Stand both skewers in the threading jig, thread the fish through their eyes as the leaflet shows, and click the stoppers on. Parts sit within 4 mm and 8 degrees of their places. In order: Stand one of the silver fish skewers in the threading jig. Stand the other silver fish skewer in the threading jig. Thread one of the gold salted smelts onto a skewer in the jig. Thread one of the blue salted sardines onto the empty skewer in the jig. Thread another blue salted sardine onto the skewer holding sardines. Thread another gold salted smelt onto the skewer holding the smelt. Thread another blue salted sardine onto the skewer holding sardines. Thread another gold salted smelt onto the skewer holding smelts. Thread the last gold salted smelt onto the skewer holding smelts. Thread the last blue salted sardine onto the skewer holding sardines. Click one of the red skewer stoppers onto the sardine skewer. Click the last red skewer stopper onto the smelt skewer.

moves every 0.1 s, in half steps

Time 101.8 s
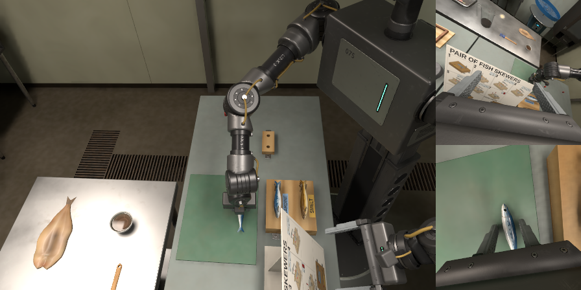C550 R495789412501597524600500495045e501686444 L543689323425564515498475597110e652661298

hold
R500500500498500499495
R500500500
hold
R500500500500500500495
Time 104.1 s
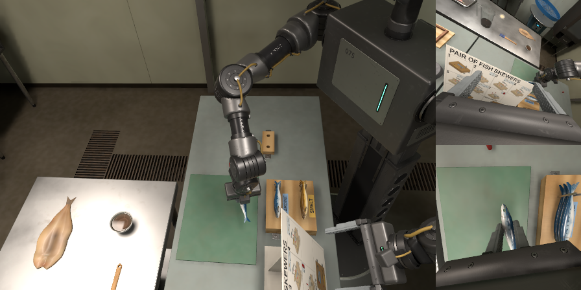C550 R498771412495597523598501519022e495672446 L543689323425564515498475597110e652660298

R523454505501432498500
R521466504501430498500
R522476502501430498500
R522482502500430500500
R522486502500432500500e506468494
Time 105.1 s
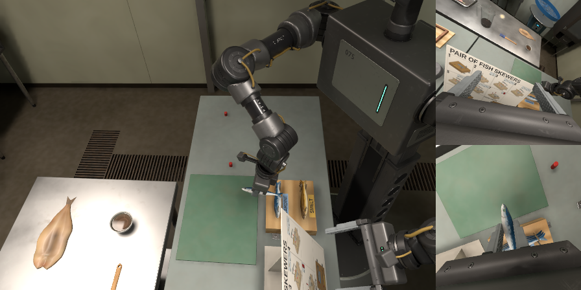C550 R509762413476597505520500598022e496656445 L543689323425564515498475597110e652661298

R526498500500432500500e492504509
R526500500500430500500e491506511
R525502502500430500500e491504511
R525500502500430500500
R528500501500432500500
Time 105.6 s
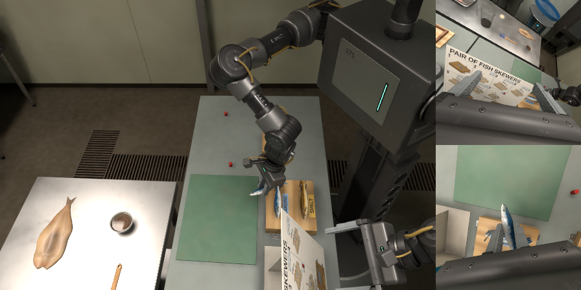C550 R515762413477597491462500592022e494656448 L543689323425564515498475597110e652660298

R529500502500430500500
R529500502500430500500
R528500501501430498500
R529500502501430498500e489494517
R529500502500430500500 Le500500500
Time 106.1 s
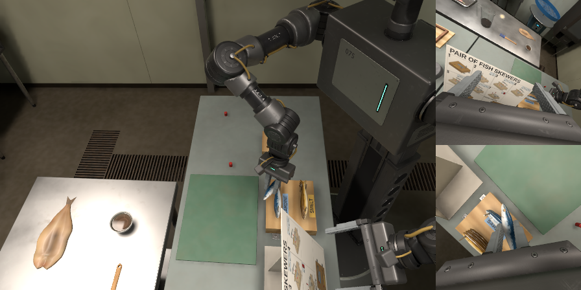C550 R522762414486597480416499555022e491656451 L543689323425564515498475597110e652661298

R531500503498432499500
R529500502498434499500
R526502505500444500500
R517502504500458500500
R509500501501478498500
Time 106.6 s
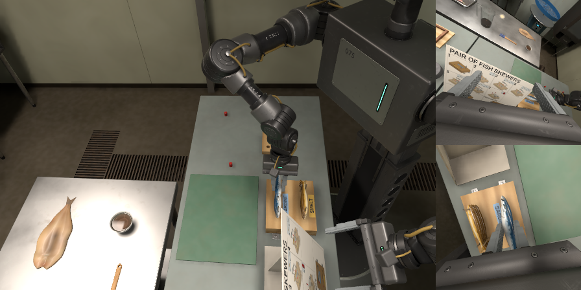C550 R528763414497597476401499512022e489656455 L543689323425564515498475597110e653660298

R503500499501492498500
R500500500
hold
hold
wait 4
R498500489
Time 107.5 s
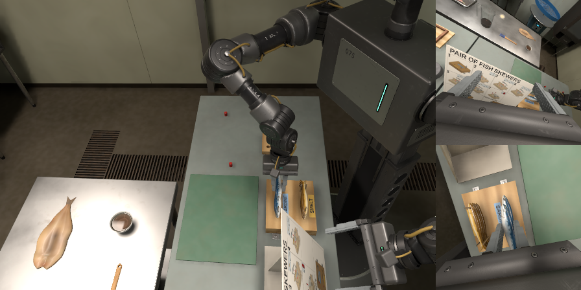C550 R528763414497597476401500510022e488656456 L543689323425564515498475597110e653660298

R496502476
R496504469
R497504472
R499506483497500501500
R500508493
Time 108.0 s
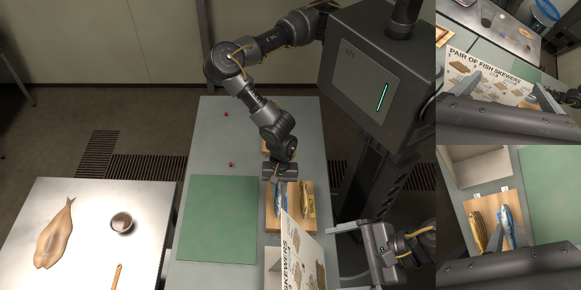C550 R528763408497597476401500511022e490657453 L543689322425564515498475597110e653660298

R500512500
R499514502
R500520500
R500524500
R500526500
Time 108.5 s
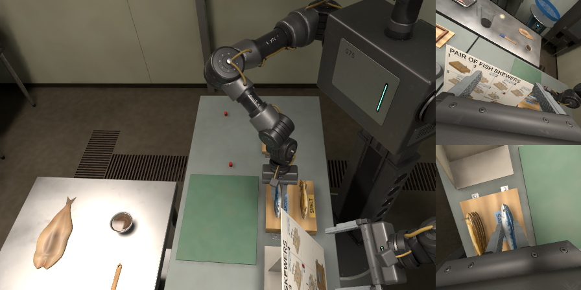C550 R528768408497597475401500511022e490662453 L543689323425564515498475597110e653660298

R499528502
R499524502
R500518500
R500508500
hold
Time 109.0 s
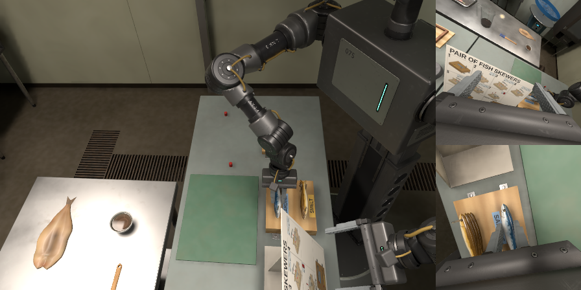C550 R527773408497597475401500510022e490666453 L543689323425564515498475597110e653660298

hold
hold
R502500501500500500515
hold
hold
hold
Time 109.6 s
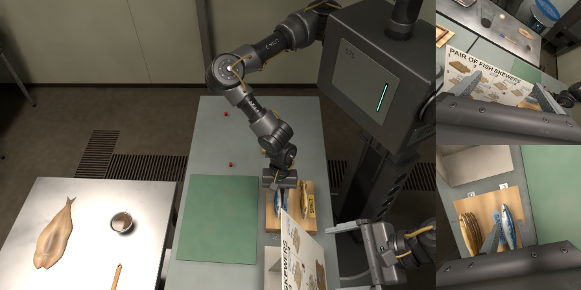C550 R528773408497597475401500510037e490666453 L543689323425564515498475597110e653660298

R499490502e503482495
R496470502500502500500e498468499
R485464516497512501503e489466514
R466474542494532501500
R447494568492550502500e462512566
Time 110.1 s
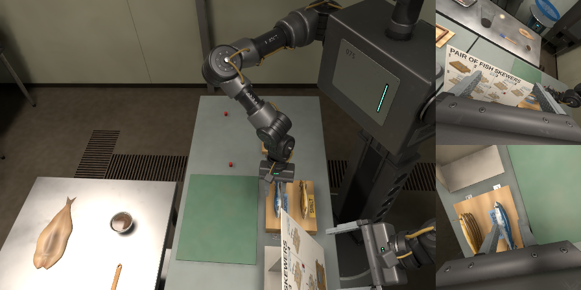C550 R524767413493596474403499524040e488661456 L543689322425564515498475597110e652661298

R434510584491560503500e456540583
R428518589490564505500e458554592
R427522591488564507500e465554592
R428520589490564508500e475542579
R430522590492566509500e481546574
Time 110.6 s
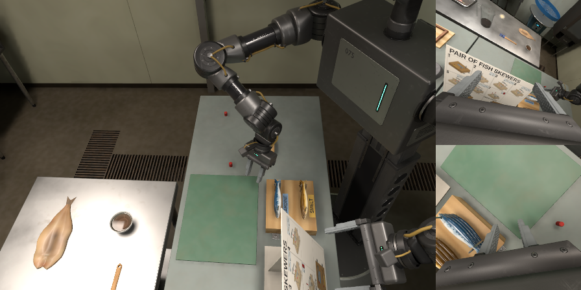C550 R506772435474593474429500571040e479672478 L543689323425564515498475597110e653660298

R430520590493566510500e487538561
R429522592493566510500e493526548
R430520590495562511500
R436518585497558512500
R448514569498548511500
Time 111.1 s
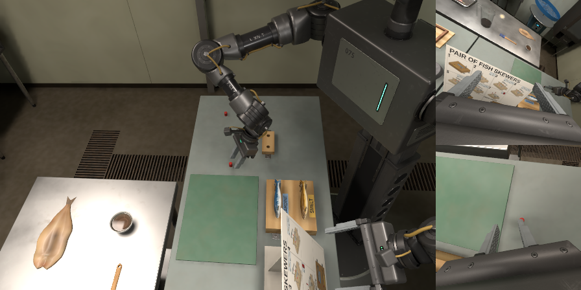C550 R490776457456589488475500597040e476678490 L543689323425564515498475597110e653660298

R463510550500536507500
R476506530500520504500
R489502514501510503500
hold
hold
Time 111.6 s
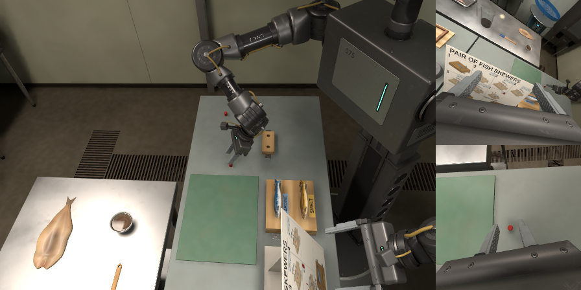C550 R486778462452588494488500599040e476679492 L543689323425564515498475597110e653660298

hold
hold
hold
R500524500
R500548500e505546525
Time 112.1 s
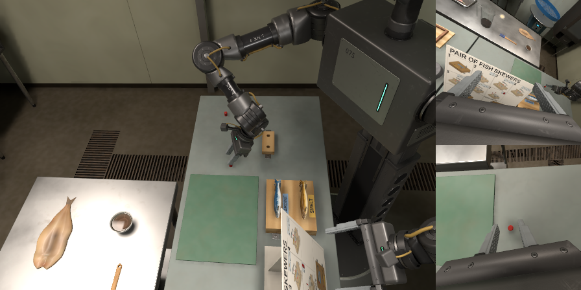C550 R486780462452588495488499599040e477680492 L543689323425564515498475597110e653660298

R500558500e508562539
R500552500e510560544
R500534500e507544538
R502518501e504528527
hold
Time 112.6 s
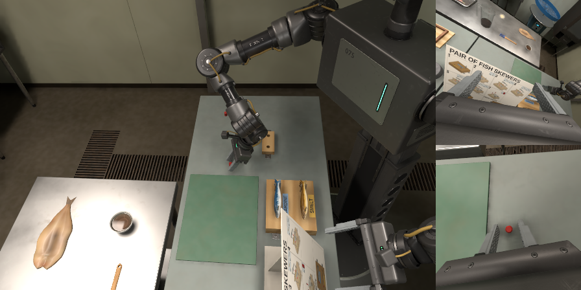C550 R486789462452588494488500599040e479692500 L543689323425564515498475597110e653660298

hold
hold
R499500502500500500460
hold
hold
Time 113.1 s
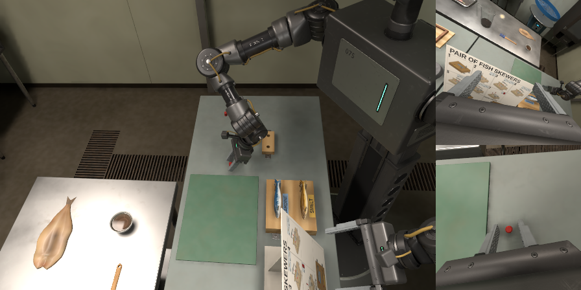C550 R486789462452588494488500599040e479693500 L543689323425564515498475597110e653660298

hold
hold
hold
hold
hold
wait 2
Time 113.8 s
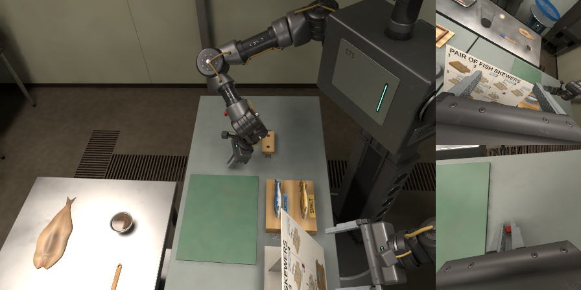C550 R486789462452588494488500599013e479692500 L543689323425564515498475597110e652660298

R504488493500494500500
R511476483500484500500
R522468462500466500500
R533468445500452500500
R542470432498440499500
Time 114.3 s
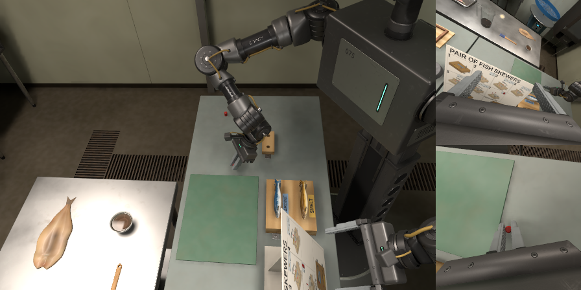C550 R490784456454588485468499595013e478689499 L543689323425564515498475597110e652660298

R544470428497434501500e494476517
R545468427497432501500
R547466428498432499500
R548466426498432499500
R548468426498432499500
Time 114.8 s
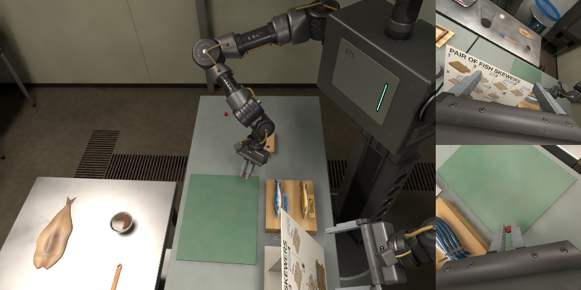C550 R502776436471588461419499559013e477684501 L543689323425564515498475597110e653660298

R549468427498432499500
R550468430498432499500
R550468430498432499500e497470467
R550468430498432499500e499468457
R549466432500434500500
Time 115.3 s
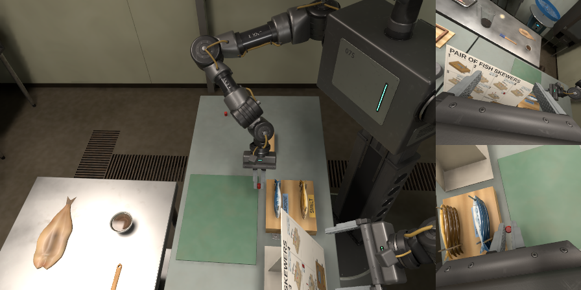C550 R513768419497587452400500506013e476678495 L543689323425564514498475597110e653660298

R551468433500434500500
R549470439500436500500
R544472443500440500500
R535476456501452498500
R524484470501466498500
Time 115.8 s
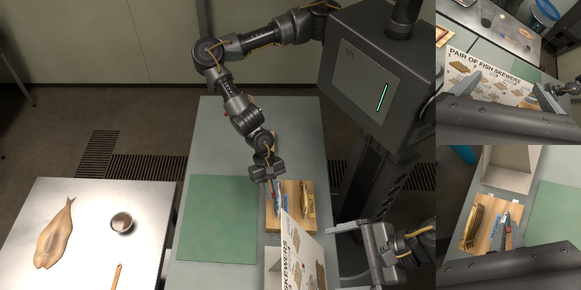C550 R524762406520588456409500459013e477671481 L543689322425564515498475597110e652660298

R511492486
hold
hold
hold
R500500500
hold
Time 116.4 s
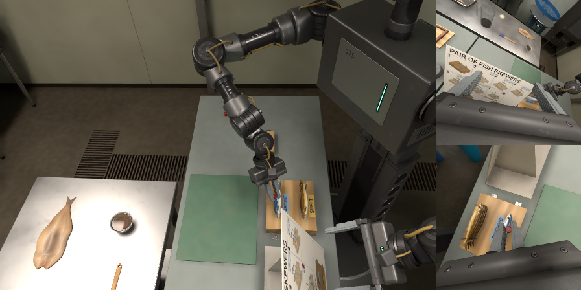C550 R525761405522588457411500455013e478670479 L543689323425564515498475597110e652660298

hold
hold
hold
R508502488500498500500
R513504475
R516504468
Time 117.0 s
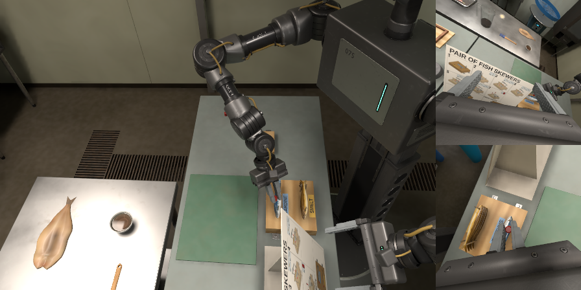C550 R525761403522588457411500454013e479671477 L543689323425564514498475597110e652660298

R514506471
R510506480
R504508493499500502500
R500510500
R499514502e502506497
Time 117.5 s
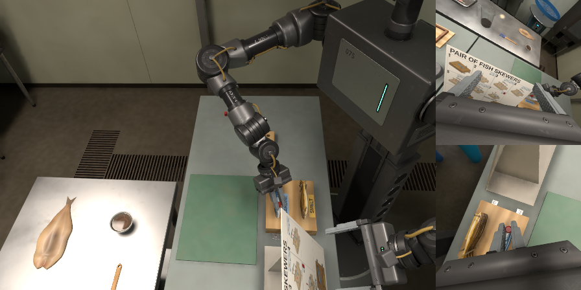C550 R528763398522588457411500454013e480673473 L543689322425564515498475597110e652660298

R499516502e502506497
R500518500
hold
hold
hold
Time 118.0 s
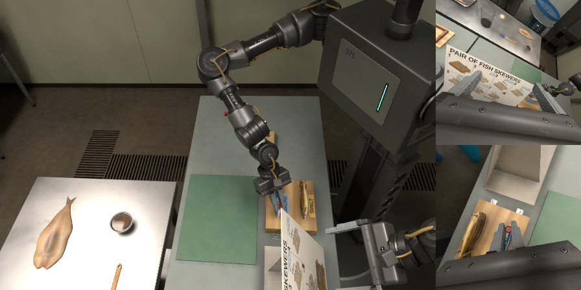C550 R528766398522588457411499454013e481674472 L543689323425564515498475597110e652660298

hold
hold
R499510502
R499514502
R501518503
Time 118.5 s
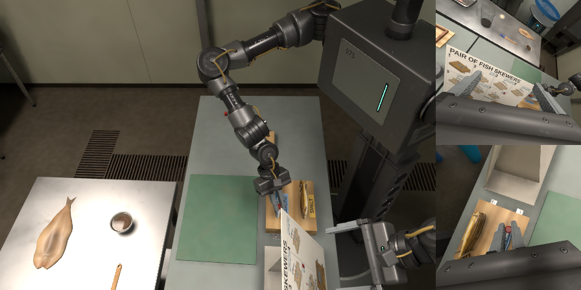C550 R528766398522587456411499454013e481674472 L543689323425564515498475597110e652660298

R501522503
hold
R498518503
R498510503
R498500503
